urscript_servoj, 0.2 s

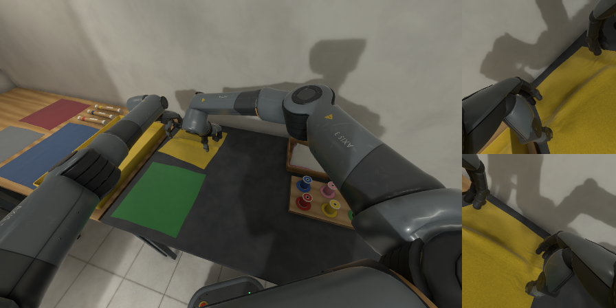R joints 88 25 -96 57 -116 71 -83, 678 -42 22, 1 0 -100, 80 -60 1, 61, tips 16 8 123, 27 85 125, 6 85 125, -13 40 67. L joints 71 18 -49 28 75 -49 -23, 792 116 24, 1 1 -100, -80 60 -1, 60, tips 17 -8 123, 27 -85 125, 6 -85 125, -13 -40 66. Torso joints 617. Base. Head -12 48. Camera 127 -16 554, 65 -14 -74, -21 -98 0
servoj([1.5393, 0.4383, -1.6697, 0.9936, -2.0265, 1.2440, -1.4557]) # right
rq_move(94) # right
set_thumb([0.016, 0.008, 0.123]) # right
set_index([0.027, 0.085, 0.125]) # right
set_middle([0.006, 0.085, 0.125]) # right
set_ring([-0.013, 0.040, 0.067]) # right
servoj([1.2404, 0.3112, -0.8612, 0.4923, 1.3134, -0.8513, -0.3993]) # left
rq_move(95) # left
set_thumb([0.017, -0.008, 0.123]) # left
set_index([0.027, -0.085, 0.125]) # left
set_middle([0.006, -0.085, 0.125]) # left
set_ring([-0.013, -0.040, 0.066]) # left
set_torso([0.617])
set_base([0.000, 0.000, 0.0000])
set_head([-0.2079, 0.8391])

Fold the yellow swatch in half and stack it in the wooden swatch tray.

servoj([1.5318, 0.4328, -1.6733, 0.9822, -2.0305, 1.2356, -1.4627]) # right
set_thumb([0.016, 0.008, 0.124]) # right
set_middle([0.006, 0.085, 0.124]) # right
servoj([1.2430, 0.2966, -0.8622, 0.4667, 1.3165, -0.8404, -0.4073]) # left
rq_move(94) # left
set_thumb([0.016, -0.008, 0.123]) # left
set_ring([-0.013, -0.040, 0.067]) # left
set_head([-0.2067, 0.8388])
